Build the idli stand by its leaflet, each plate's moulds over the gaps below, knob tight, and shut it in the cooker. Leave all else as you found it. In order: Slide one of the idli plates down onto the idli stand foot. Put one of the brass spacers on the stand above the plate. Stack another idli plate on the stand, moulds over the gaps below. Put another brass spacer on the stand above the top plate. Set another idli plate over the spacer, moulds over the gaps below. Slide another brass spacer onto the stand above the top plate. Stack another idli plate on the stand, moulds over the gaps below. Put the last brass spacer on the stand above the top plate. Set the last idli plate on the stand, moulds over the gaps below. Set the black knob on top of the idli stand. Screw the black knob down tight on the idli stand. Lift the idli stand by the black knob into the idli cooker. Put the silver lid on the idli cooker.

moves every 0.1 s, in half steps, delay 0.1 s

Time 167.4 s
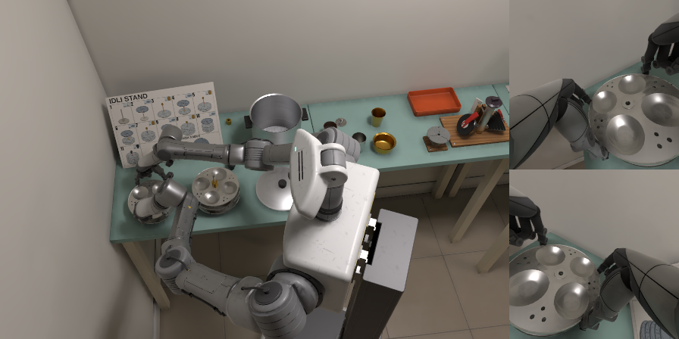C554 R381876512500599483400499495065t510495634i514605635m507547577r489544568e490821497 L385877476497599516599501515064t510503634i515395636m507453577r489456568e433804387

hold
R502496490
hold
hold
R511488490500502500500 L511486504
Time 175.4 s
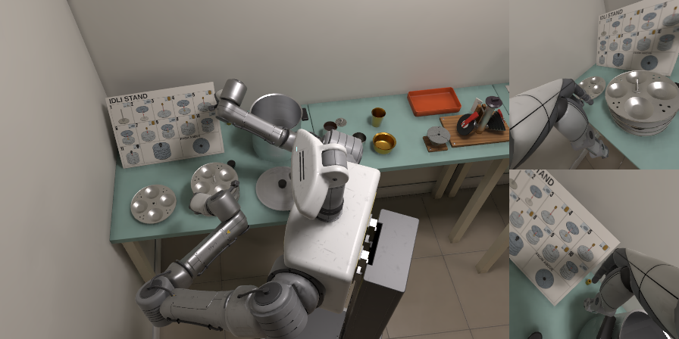C554 R456838562501600497462503593020t514525634i516576636m507547580r489543571e533831507 L442853467510597524592501460060t510501635i516397636m507453576r489456568e418804365

B526544460
B530549454
B531550453
B528545458
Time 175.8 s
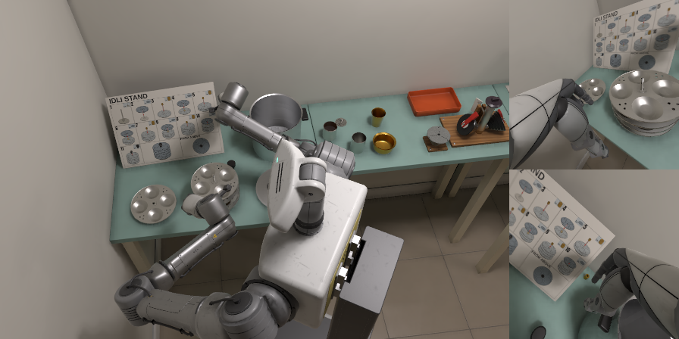C554 R458837557501600498473502596020t514525634i517576636m507547580r489543571e530831494 L434853465513597523586500450060t510501635i516397636m507453576r489456568e399804367

B522537466
B514523477
B506510490
hold
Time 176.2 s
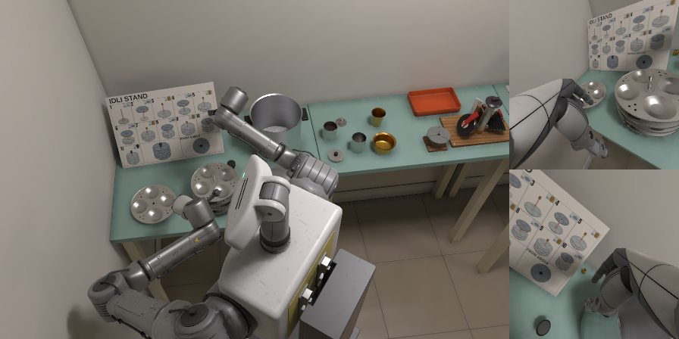C554 R461837554501600498482502598020t514525634i517576636m507547580r489543571e528832487 L429854465515597522582500442060t510501635i516397636m507453576r489456568e388804370

hold
hold
hold
hold
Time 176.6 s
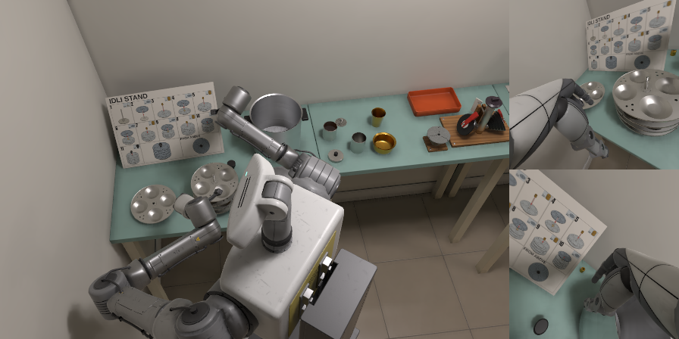C554 R462838555500600497481503598020t514525634i517576636m507547580r489543571e528831487 L431853465514597521582501442060t510501635i516397636m507453576r489456568e388804370

hold
hold
hold
R499506507
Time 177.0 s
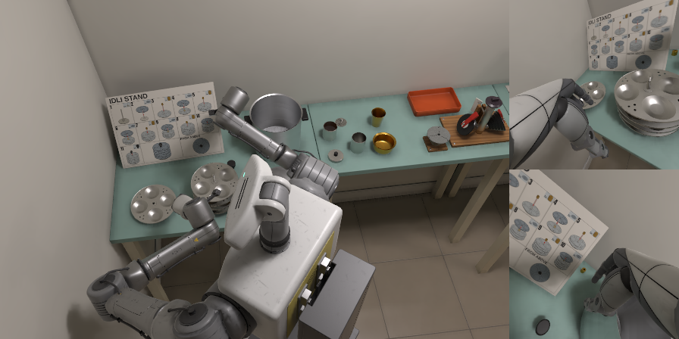C554 R461837555500600497481503598020t514525634i517576636m507547580r489543571e528831487 L430853465515597521582500442060t510501635i516397636m507453576r489456568e388804369

R496518520
R492536538
R491552554503502501500
R489562563
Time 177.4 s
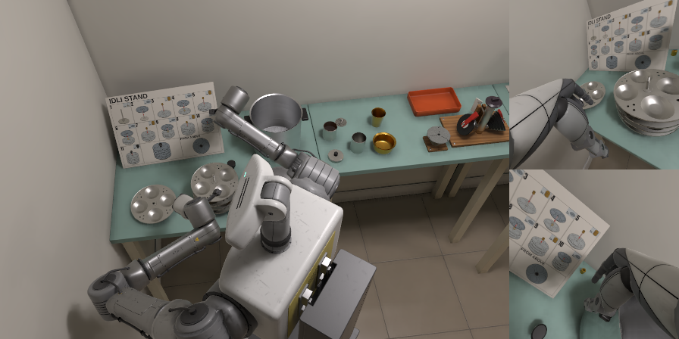C554 R461841559500600497481503598020t514525634i517576636m507547580r489543571e527831488 L430853465514597521582500442060t510501635i516397636m507453576r489456568e388804369

R489564568
R490564570504500500500
R490564570
R489562563505502502500
